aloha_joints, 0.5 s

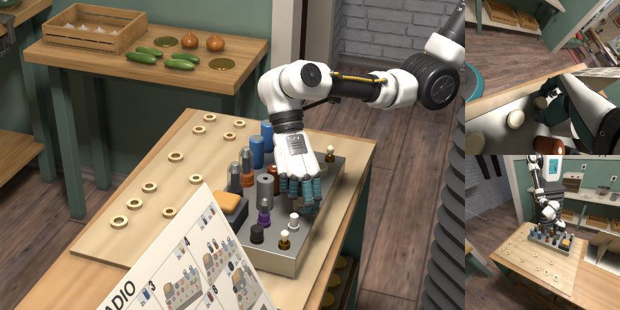R joints 27 -4 81 34 -99 -72, 496 -101 84, 0 0 -100, 15 99 0, 38, tips 15 20 124, 23 74 125, 6 74 125, -10 41 63, -22 39 56. Torso joints 458. Base. Camera 1064 848 882, -34 -77 -53, -91 41 0
[0.468, -0.062, 1.422, 0.590, -1.732, -1.249, 0.40, 0.015, 0.020, 0.124, 0.023, 0.074, 0.125, 0.006, 0.074, 0.125, -0.010, 0.041, 0.063, -0.022, 0.039, 0.056, 0.458, 0.000, 0.000, 0.000]

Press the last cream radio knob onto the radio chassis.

[0.501, -0.066, 1.557, 0.609, -1.870, -1.149, 0.40, 0.015, 0.020, 0.124, 0.023, 0.073, 0.125, 0.006, 0.073, 0.125, -0.010, 0.040, 0.066, -0.021, 0.038, 0.059, 0.458, 0.000, 0.000, 0.000]
